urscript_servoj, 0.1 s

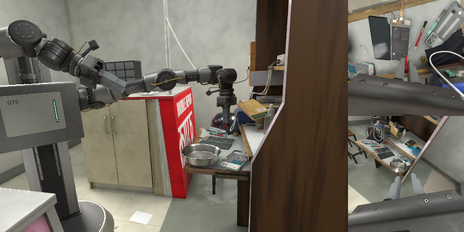R joints 114 -7 -78 81 -49 -6 -94, 514 265 299, 34 79 -51, 87 -6 49, 28. L joints -64 127 -29 20 57 81 -161, 481 768 99, 1 1 -100, -35 94 1, 9. Torso joints 466. Camera 1148 75 337, -84 50 -21, 52 85 -5
servoj([1.9927, -0.1209, -1.3620, 1.4169, -0.8626, -0.0991, -1.6433]) # right
rq_move(189) # right
servoj([-1.1137, 2.2245, -0.5038, 0.3509, 0.9892, 1.4186, -2.8039]) # left
rq_move(235) # left
set_torso([0.466])

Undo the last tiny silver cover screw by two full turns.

servoj([1.9936, -0.1269, -1.3640, 1.4048, -0.8620, -0.0940, -1.6474]) # right
servoj([-1.0968, 2.2385, -0.5375, 0.4104, 0.9215, 1.3800, -2.5236]) # left
rq_move(254) # left
